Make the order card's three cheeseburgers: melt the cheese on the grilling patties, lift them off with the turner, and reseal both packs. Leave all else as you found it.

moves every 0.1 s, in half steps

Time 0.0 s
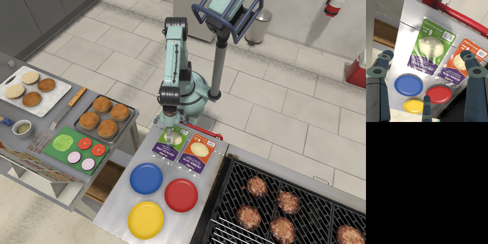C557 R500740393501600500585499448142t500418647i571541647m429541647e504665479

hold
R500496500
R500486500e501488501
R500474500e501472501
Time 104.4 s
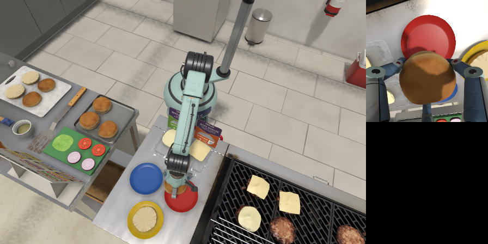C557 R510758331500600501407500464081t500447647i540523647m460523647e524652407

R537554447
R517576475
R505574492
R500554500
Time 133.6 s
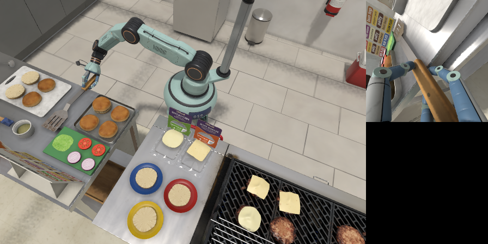C557 R371782491470555422520584551025t500463646i510507647m490506647e450693511

Ri495496499
Ri495495499m499500499
Rt500503500i495495497m507495497
Rt500513497i485489489m518489489
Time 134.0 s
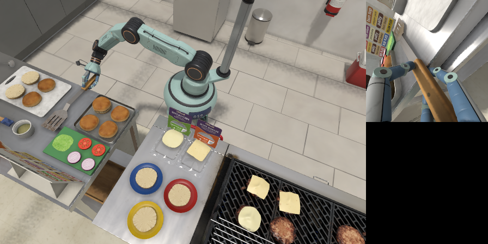C557 R370782491470555422520584551020t500464646i506505647m492505647e450693511

Rt500523492i475484478m528483479
Rt500528488i470481470m532481470
Rt500526489i471482472m531482472
Rt500522492i474483477m528484477
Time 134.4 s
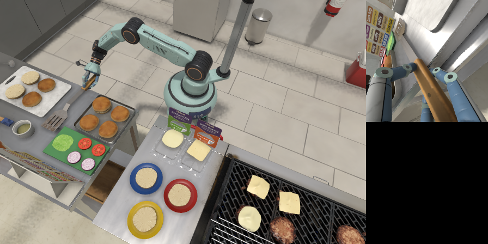C557 R371782491470555422520584551014t500468645i504504645m494504645e450693511

Rt500517495i478486483m523486483
Rt500512497i483488487m519488487
Rt500507499i488491492m514491492
R499492498t500503500i493494496m509494495
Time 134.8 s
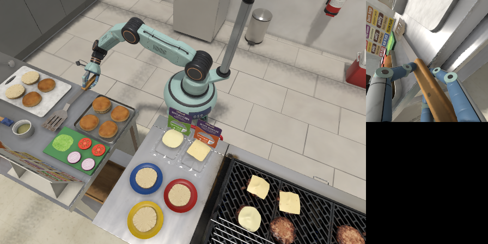C557 R371782491470555422520584551016t500467646i504505646m493505646e450693511

R499482498t500502500i495495497m508495496
R499468498
R501450497t500504499i493493495m510493494
R503424491t500506499i491493494m512492493
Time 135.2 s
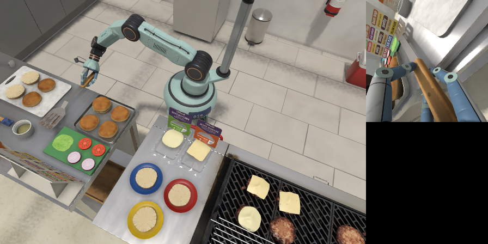C557 R370776491470555422520584551017t500467646i505505646m493505647e452688510

R509402485i489492493
R519394478501498502500t500507499i489491493m513491492
R531396475503496501500t500508498i487490492m515490491
R544404472502494499500t500509498i486490491m516490490
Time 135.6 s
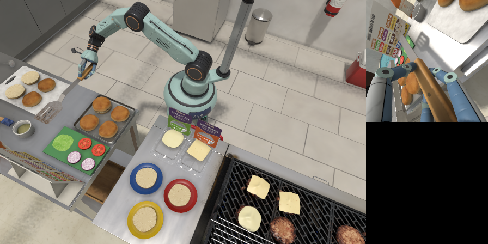C557 R375752486470556422519583552016t500467646i505505647m493505647e458670505

R553410468502494499500t500510497i485489490m517489489
R563416464502494499500t500511497i484489489m518488488
R566422462501494497500t500512496i483488488m519488487
R566428455t500513496i482488487m520487486
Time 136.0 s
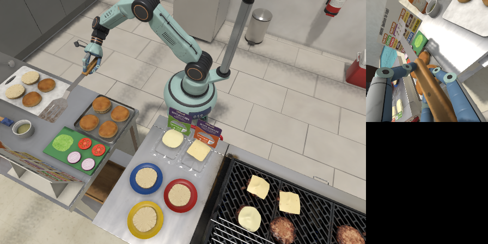C557 R389734478473557422518582554015t500468646i505505647m494505647e470651498

R566434448498496497500t500514496i481487486m521487485
R571442440i480487485m522486484
R572450435498496497500t500515495i479486484m523486483
R572456430496496498500t500516495i479486483m524486482
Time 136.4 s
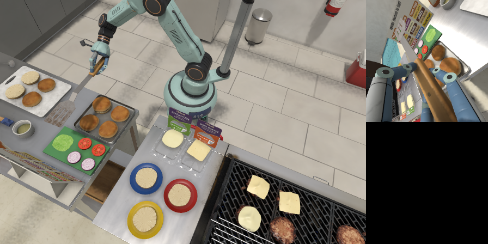C557 R404722465476557421518582554015t500468646i505505646m494505647e484637489

R572460427496496498500t500517494i478485482m525485481
R571466426496496498500t500518494i477485481m526485480
R568470425496496498500i476484480m526484479
R563468421497494499500t500519493i475484479m527483478
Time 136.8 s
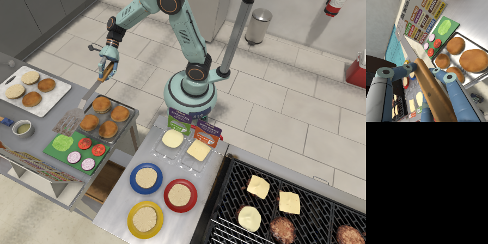C557 R420715449478555420518583552015t500468646i504505646m494505647e499629480

R557464416498492504500t500520493i474483478m528483477
R540460410499494510500t500521492i473483477m529483476
R520458406500494512500i473482476m530482475
R510462401502496511500t500522491i472482474m531482473
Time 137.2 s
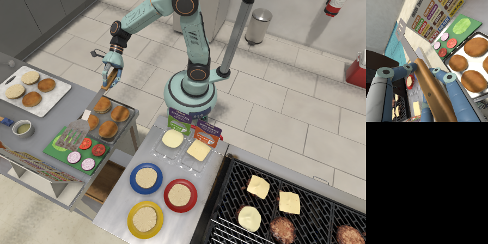C557 R427707429478554419510584553014t500469646i504505646m494505646e512624472

R503468398501500509500t500523491i471481474m531481472
R507472396500504507500i470481472m532481471
R513476394499506506500t500524490m533480470
R518480395499508503500t500525490i469480471m533480469
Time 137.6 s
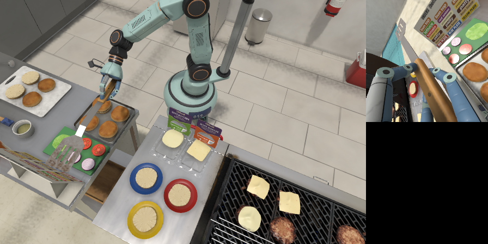C557 R429702409474554420508584554014t500469645i504505646m494505646e520623466

R521482396498508501500t500525489i468480469m534480468
R529484398497510499500m534480467
R536486401496512498500
R547488403498512497500t500525489
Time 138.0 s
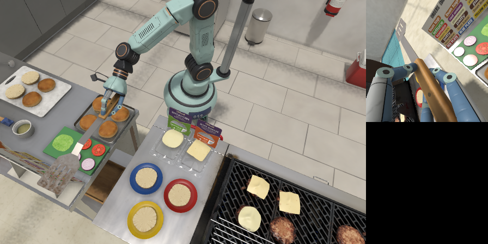C557 R437699384467554422514584552013t500469645i504505646m494505646e526622464

R554490406498512497500
R561492411497512495500
R567496416497512492500
R576498422497512492500
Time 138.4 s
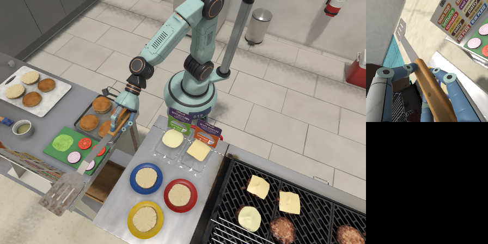C557 R451698365463555425522584550013t500469645i504505646m494505646e531622463

R583502430497510492500
R590506440500510493500
R595508448500510493500
R600512459501510494500
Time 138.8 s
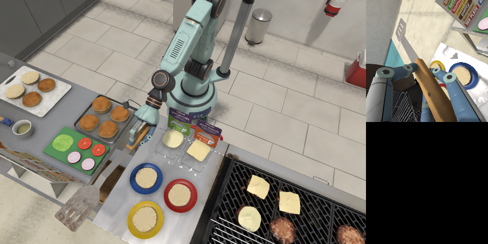C557 R471700353459557429531582548013t500469645i504505646m494505646e534622464

R602520470504512495500
R606526484505512497500
R608530497506514498500m535480467
R610526508504514500500t500524490
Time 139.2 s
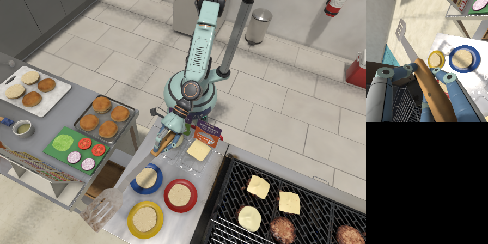C557 R494705351453561436537580548013t500470645i504505646m494505646e536622464

R610520515501512502500
R608510516499510503500
R610502515497506502500
R610500515497504502500m535480466
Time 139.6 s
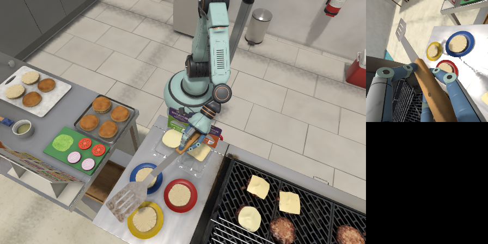C557 R518707355447559439539581544013t500469645i504505646m494505646e538622465

R609500518497506499500
R606502524497506499500
R607504533497506499500
R604506540500506500500
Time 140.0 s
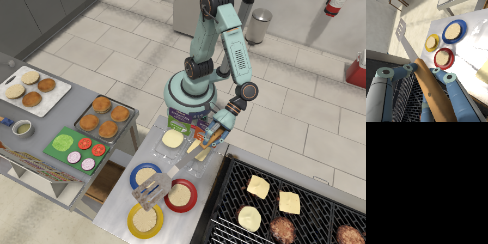C557 R541707361444557440541582540013t500470645i504505646m495505646e541622462

R600510545502504499500
R598514549502502499500
R595514551503502501500
R597514554504502500500
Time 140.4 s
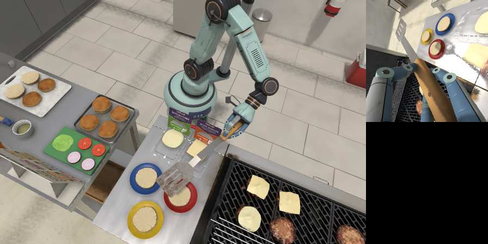C557 R562710373442557442541582540013t500470645i504505646m495505646e546623459

R595516555
R594520558503498498500
R592522558503494498500
R592524555502492496500
